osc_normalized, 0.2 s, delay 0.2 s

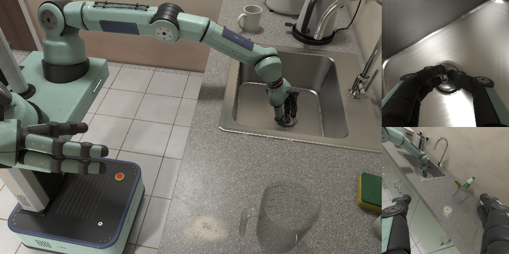R 435 -375 1184, 80 46 -38, 59 -69 42, 152, tips 0 -92 177, 15 90 178, -15 90 178. L 925 219 772, 46 5 -89, -32 -92 -22, 7, tips 0 15 175, 15 -10 175, -15 -19 178. Camera 703 -726 1645, -12 68 -73, 98 18 1

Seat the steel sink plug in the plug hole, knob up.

[0.000, 0.000, 0.000, 0.000, 0.000, 0.000, -1.00, 0.000, 0.000, 0.000, 0.000, 0.000, 0.000, 0.000, 0.000, 0.000, 0.003, 0.001, -0.031, 0.000, 0.000, 0.000, 1.00, 0.000, -0.012, -0.004, 0.000, 0.000, 0.000, 0.000, -0.009, 0.004]
